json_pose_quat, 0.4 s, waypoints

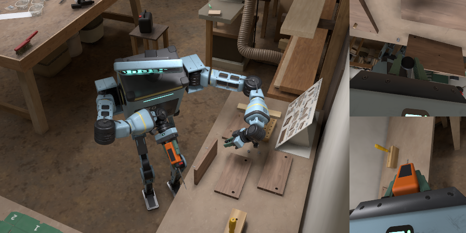R 463 -31 1002, 81 5 -59, -35 -77 -54, 42. L 428 295 910, -54 -46 -71, 64 -77 1, 30. Base. Camera 1560 -361 2312, -70 22 -68, 35 94 -5
{"right": {"position": [0.463, -0.031, 1.002], "rotation": [0.174, -0.841, 0.295, -0.419], "gripper": 0.042}, "left": {"position": [0.428, 0.295, 0.910], "rotation": [0.133, 0.869, 0.316, -0.358], "gripper": 0.030}, "base": [0.000, 0.000, 0.000]}

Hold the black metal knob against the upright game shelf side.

{"right": {"position": [0.448, -0.021, 0.901], "rotation": [0.218, -0.834, 0.091, -0.499], "gripper": 0.032}, "left": {"position": [0.479, 0.211, 0.884], "rotation": [0.132, 0.870, 0.312, -0.359], "gripper": 0.000}}
